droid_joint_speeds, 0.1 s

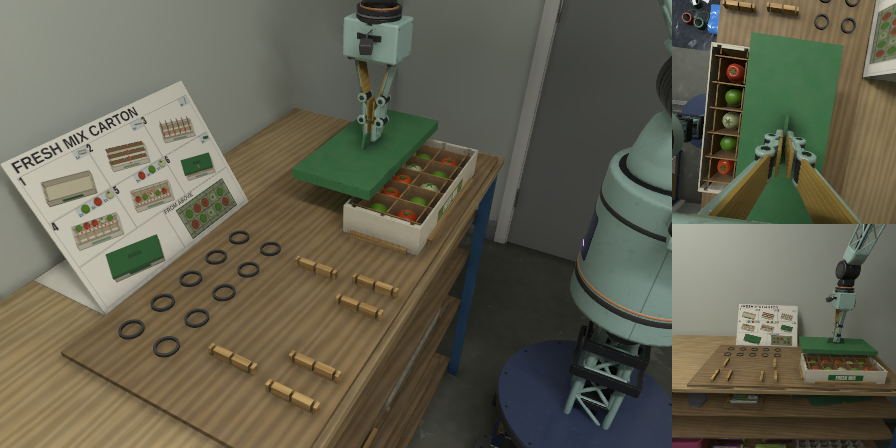R joints -15 26 122 2 32 -76, 626 167 164, 0 2 -100, 100 -1 0, 5. Torso joints 147. Base. Camera 161 1184 695, 39 -72 -58, -88 -48 1

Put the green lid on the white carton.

[-0.07, -0.19, 0.41, 0.06, -0.20, 0.02, 1.00, 0.000, 0.000, 0.000, 0.00]
